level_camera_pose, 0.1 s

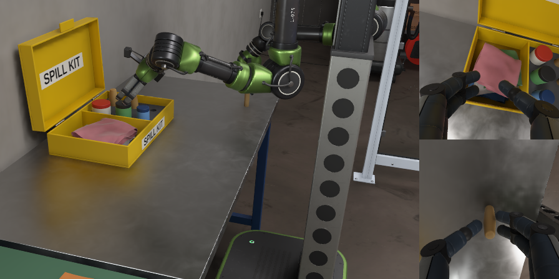R 170 646 1814, 0 100 -1, 99 0 -11, 19, tips 0 -18 145, 12 17 146, -12 18 146. L -220 512 1355, -62 77 18, 16 -10 98, 26, tips 0 22 145, 12 -21 147, -12 -21 146. Base. Camera 713, 2 43 90, 100 -4 0
R542661704500600499599500489019t500500500i500500500m500500500 L445628589438577518516490598026t500500500i500500500m500500500 B500500500

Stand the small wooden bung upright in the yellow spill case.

R542662704500600500599500489024t500497501i500503501m500501500 L445628589438577518516490598027t500501500
